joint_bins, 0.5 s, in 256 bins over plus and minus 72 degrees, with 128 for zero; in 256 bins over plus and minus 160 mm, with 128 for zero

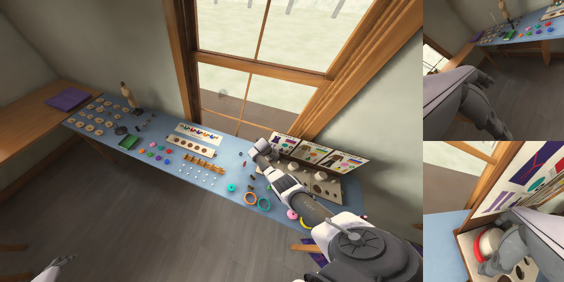R joints 22 27 36 -11 -70 107, 380 -655 34, -1 1 -100, -44 -90 0, 69, tips 15 2 124, 24 85 125, 5 86 125, -12 43 56, -28 40 50. L joints -13 43 124 28 -68 24, 430 400 239, 0 0 -100, -100 0 0, 96, tips 15 12 123, 26 -105 124, 5 -106 125, -16 -106 122, -40 -102 103. Torso joints 584. Base. Camera 219 -43 908, 47 -35 -81, -59 -81 0

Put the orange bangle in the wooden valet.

101 132 186 138 95 127 225 128 123 128 129 137 128 128 137 128 128 127 134 129 126 134 128 128 128 128 128 128 255 128 128 128 128 128 128 128 128 128 128 128 128 128 128 128 128 128 128 128
